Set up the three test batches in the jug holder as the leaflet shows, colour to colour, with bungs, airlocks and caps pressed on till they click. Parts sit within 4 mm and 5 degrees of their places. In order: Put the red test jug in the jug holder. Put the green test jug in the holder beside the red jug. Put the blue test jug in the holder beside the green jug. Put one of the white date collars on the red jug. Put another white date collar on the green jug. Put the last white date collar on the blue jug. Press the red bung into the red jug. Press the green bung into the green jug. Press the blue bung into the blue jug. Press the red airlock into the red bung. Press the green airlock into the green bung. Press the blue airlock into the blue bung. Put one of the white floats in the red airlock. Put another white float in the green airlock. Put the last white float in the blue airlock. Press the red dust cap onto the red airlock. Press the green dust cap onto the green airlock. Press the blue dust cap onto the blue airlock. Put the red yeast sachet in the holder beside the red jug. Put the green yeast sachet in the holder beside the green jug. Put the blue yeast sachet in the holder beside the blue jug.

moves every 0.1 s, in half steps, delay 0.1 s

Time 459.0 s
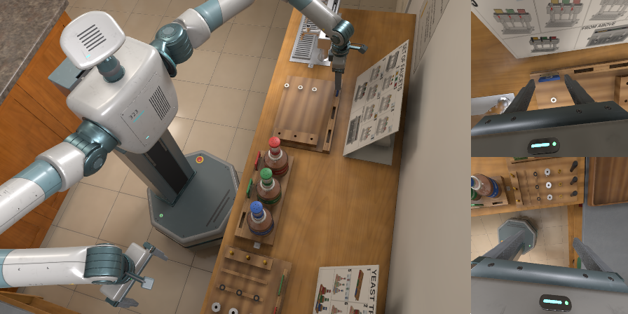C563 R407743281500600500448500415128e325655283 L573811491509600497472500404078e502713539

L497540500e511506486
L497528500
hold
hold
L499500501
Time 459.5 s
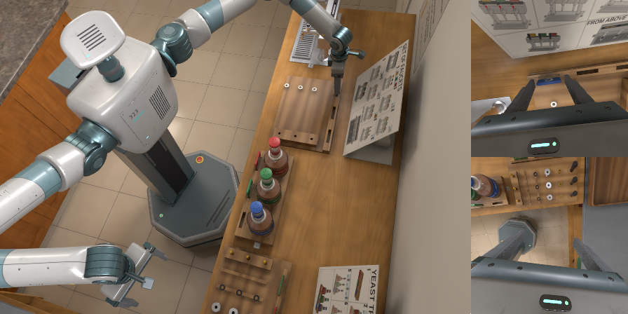C563 R407743281500600500448500415128e325655283 L573818491509600497472500404078e503714537

L499498501500500500477
hold
hold
hold
hold
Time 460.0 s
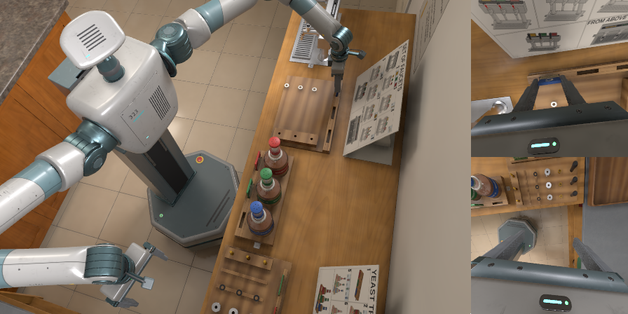C563 R407743281500600500448500415128e325655283 L573818491509600497472500404057e503714537

hold
L497494500
L497484500
L497470500
L500450500
L497432497
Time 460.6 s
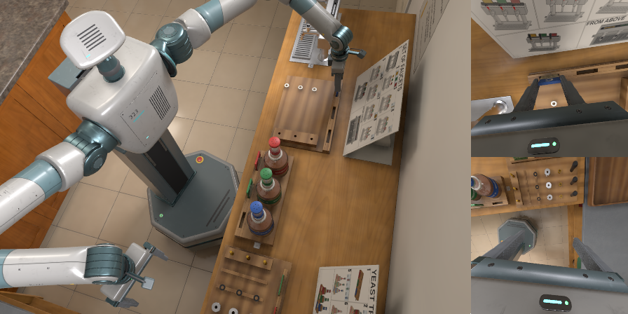C563 R407743281500600500448500415128e325655283 L573817491509600497472500404056e503714537

L487414487
L474402475
L456400454
L440402435
L425410420
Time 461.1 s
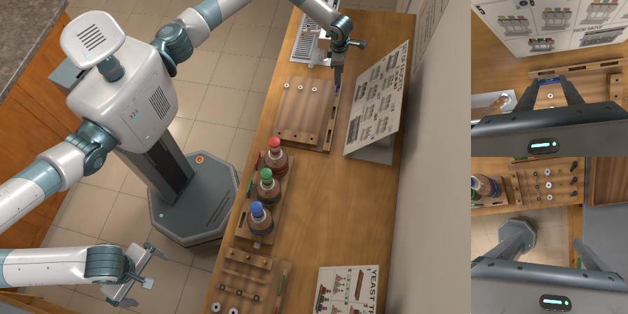C563 R407743281500600500448500415128e325655283 L570801488510599497472500404056e500711541

L417414413e501474496
L410420409
L409424407
L406428404
L406430404
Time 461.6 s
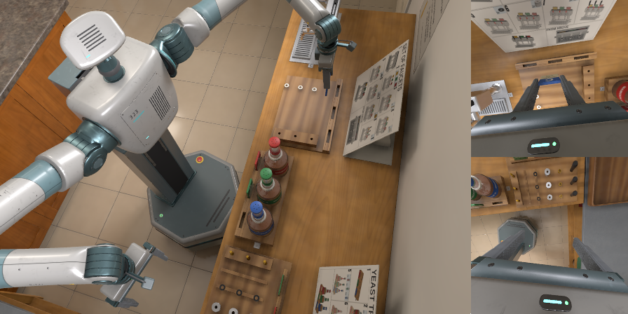C563 R407743281500600500448500415128e325655283 L555784471510599497472500404056e499706542

L405434406
L403434404e532460453
L402436406
L400436404
L400438404
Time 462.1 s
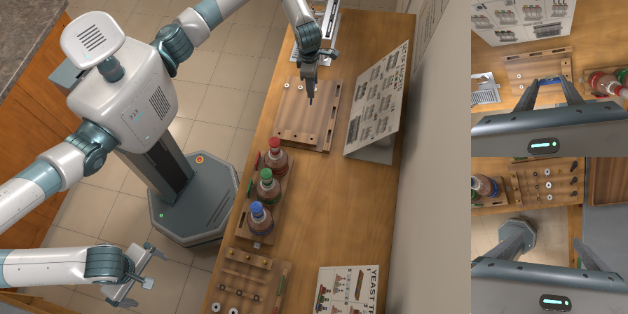C563 R407743281500600500448500415128e325655283 L537771452510599497472500404056e504700535

L402440403
L402444403e542442406
L402446400e540436397
L400450399e537436388
L400456396e535438377
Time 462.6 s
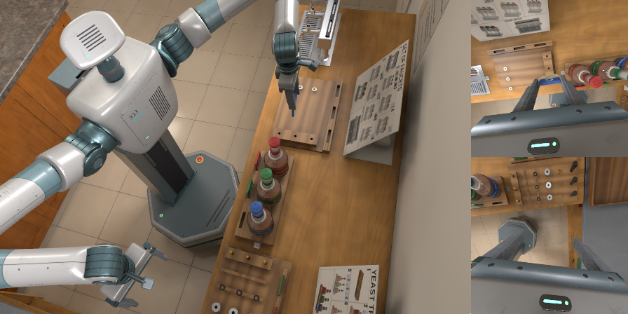C563 R407743281500600500448500415128e325655283 L518759432510599497472500404056e512690519

L403464393e530442367
L403472390e526444357
L406482387e520452349
L407492386e513458344
L412506385e507470339
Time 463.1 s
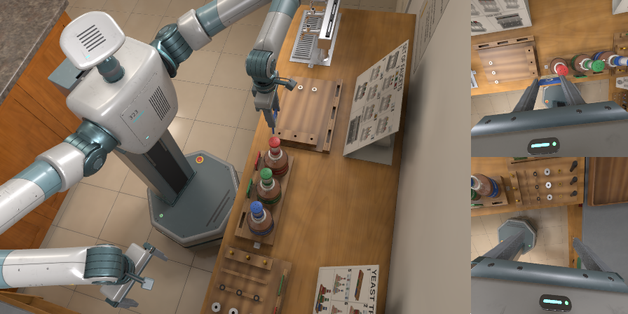C563 R407743281500600500448500415128e325655283 L499753410510599498472500404056e518678492

L414518382499502501500e500482335
L419530380e496496333
L423542382e489510335
L429554384e485520342
L434564387
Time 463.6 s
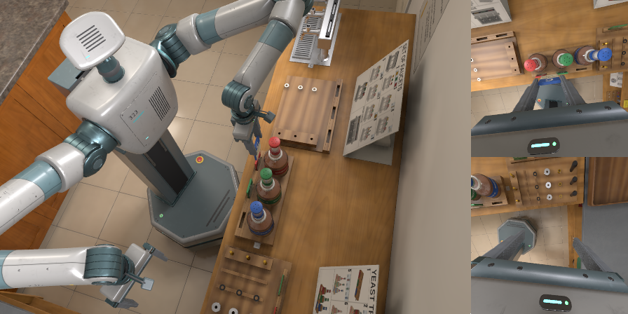C563 R407744281500600500448500415128e325655283 L483756386509600498472501404056e519673460

L439574391
L444582394
L448590398
L453598403
L457606410e464576388
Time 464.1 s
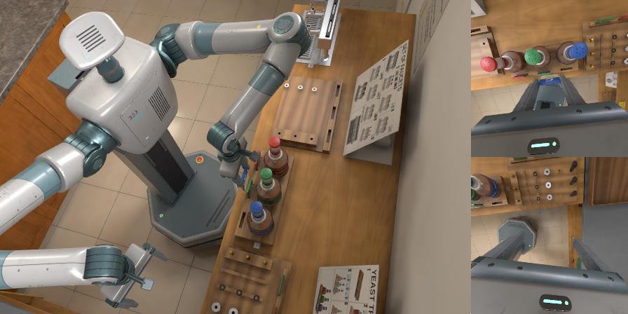C563 R407744281500600500448500415128e325655283 L471771364509600498472501404056e514682431

L463612418e463580398
L470612434e466582415
L477608449e474578438
L486596466
L493580482
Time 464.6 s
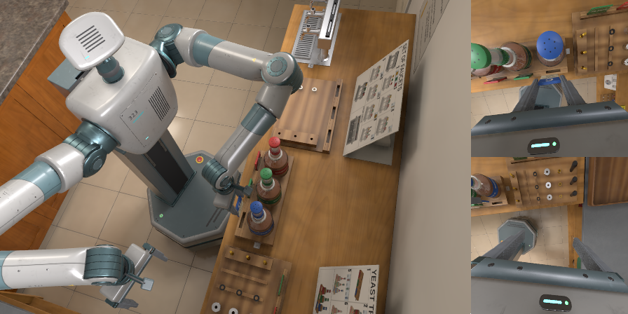C563 R407744281500600500448500415128e325655283 L463793348509600498472501404056e508696412

L497558492
L499542499
L500528500
L500518503
L500510503
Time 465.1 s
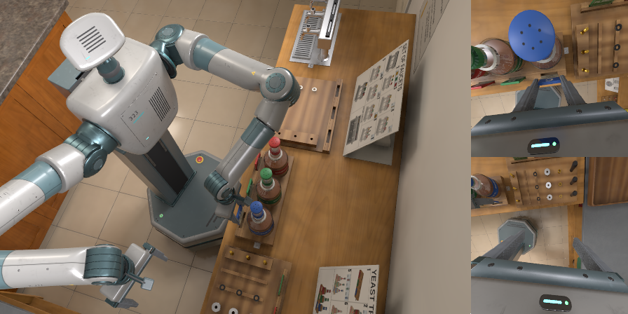C563 R407744281500600500448500415128e325655283 L463805345509600497472500404056e506705408

hold
hold
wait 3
L500498506
hold
hold
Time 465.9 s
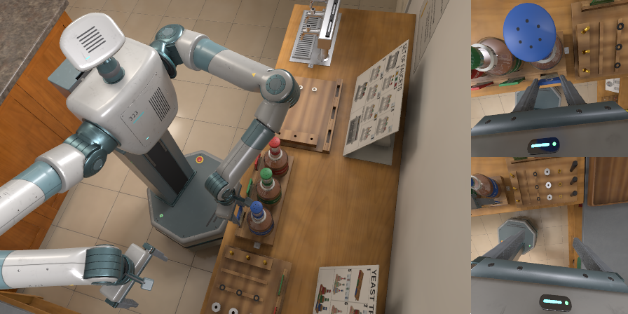C563 R407744281500600500448500415128e325655283 L463806345509600497472500404056e506706408

hold
hold
L499516504
L499534504
L499542504
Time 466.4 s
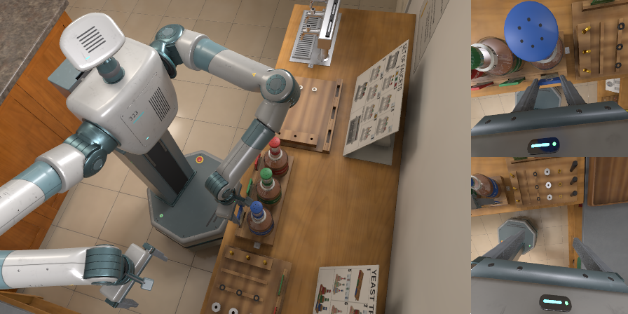C563 R407744281500600500448500415128e325655283 L463808346509600497472500404056e506706408

L499536504
L499522504
hold
hold
hold
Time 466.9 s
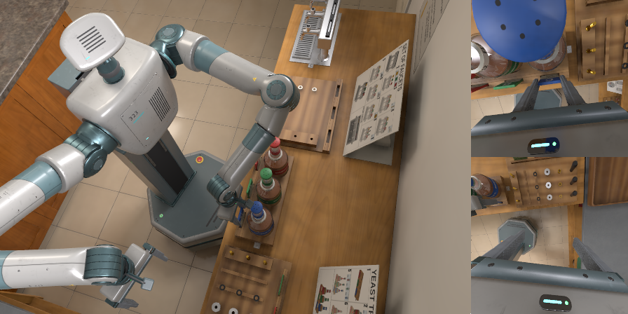C563 R407744281500600500448500415128e325655283 L463813346509600497472500404056e506711407

hold
L500510503
L500520503
L500524503
L499522501
hold
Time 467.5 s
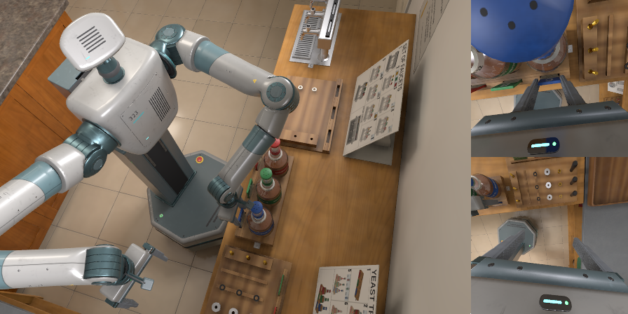C563 R407744281500600500448500415128e325655283 L463816346509600497472500404056e506713407

hold
L500502503
hold
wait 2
L500500503500500500517
hold
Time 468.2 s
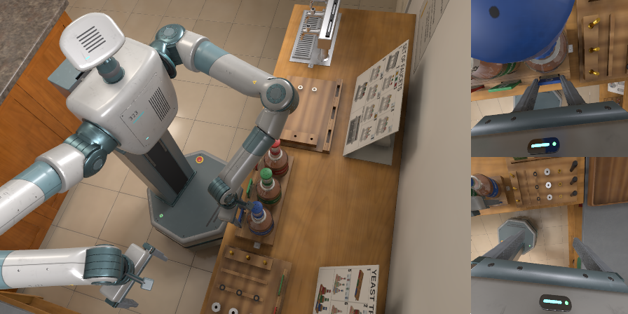C563 R407744281500600500448500415128e325655283 L463818346509600497472500404056e506714407

hold
hold
L500496503
L500488503
L500478503
L500464503
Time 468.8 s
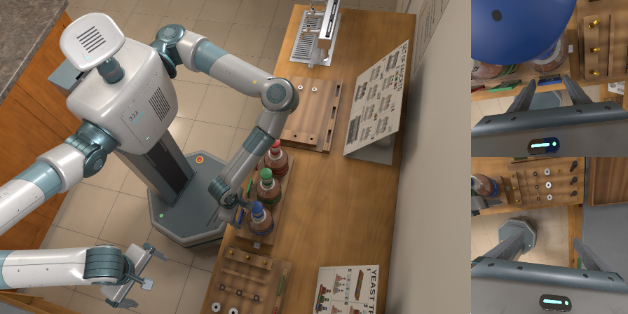C563 R407744281500600500448500415128e325655283 L463817346509600497472500404073e506714407

L499452501
L497438503
L496426507
L496408513500500503500
L494392517501500504500e509428523
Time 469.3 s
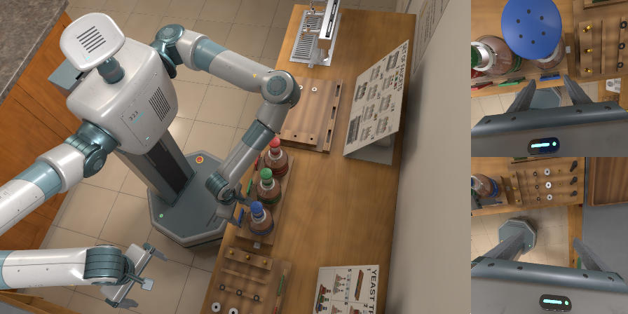C563 R407744281500600500448500415128e325655283 L463807346509600497472500404073e507708408

L493380521503500506500e510418530
L490376524504500507500
L489374526503500508500
L490374524503500508540
L490372524503500508540
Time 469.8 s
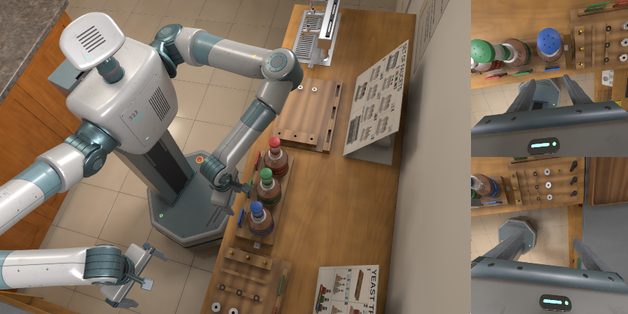C563 R407744281500600500448500415128e325655283 L461783350505600498472500404076e509693414

L492374523503500506537
L492386523503500506500
L492400520e496442527
L494424517501500504500
L496442513
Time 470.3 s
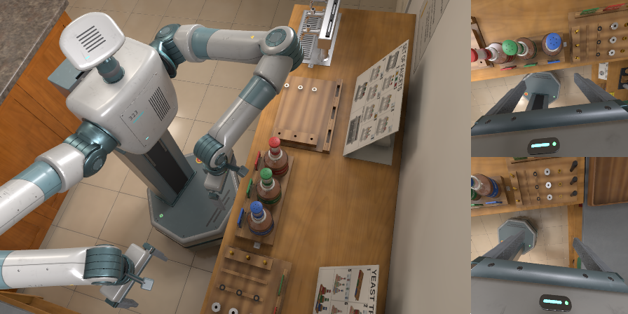C563 R407744281500600500448500415128e325655283 L460761354501600499472500404128e509680421

L497466511
hold
hold
hold
hold
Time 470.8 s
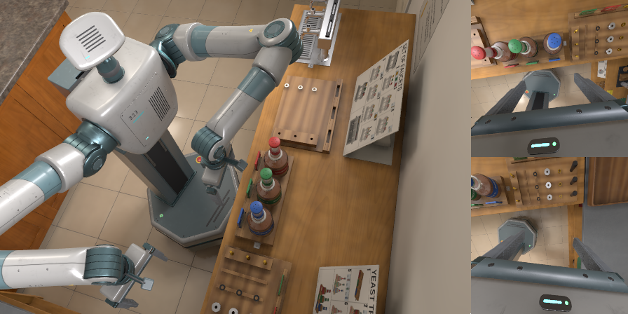C563 R407744281500600500448500415128e325655283 L459755355500600500472500404128e509675423

hold
hold
hold
hold
hold
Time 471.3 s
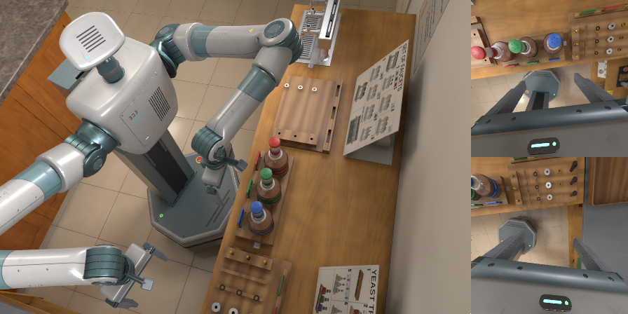C563 R407744281500600500448500415128e325655283 L459755355500600500472500404128e509675423

hold
hold
hold
hold
hold
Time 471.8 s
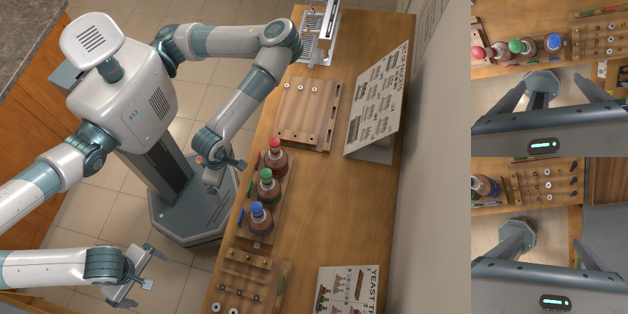C563 R407744281500600500448500415128e325655283 L459755355500600500472500404128e509675423

done
